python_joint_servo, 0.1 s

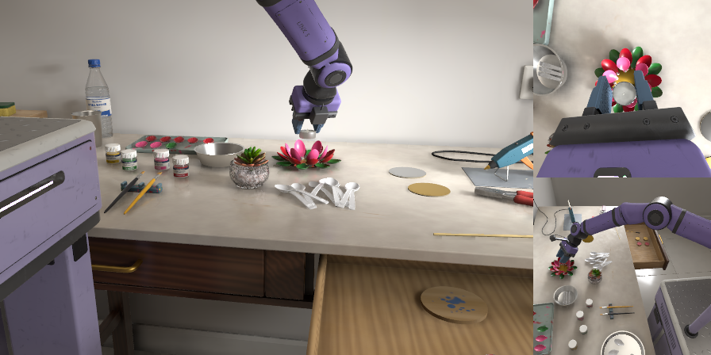R joints -55 78 11 48 39 38 94, 599 752 208, -26 59 -76, 91 41 0, 37. Camera 688 -347 435, -15 94 -31, 99 16 0
arm.servo_j([-0.965, 1.362, 0.193, 0.843, 0.678, 0.661, 1.636])
arm.gripper.move(0.037)

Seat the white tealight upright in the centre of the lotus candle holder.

arm.servo_j([-0.966, 1.366, 0.192, 0.837, 0.677, 0.662, 1.637])
arm.gripper.move(0.034)
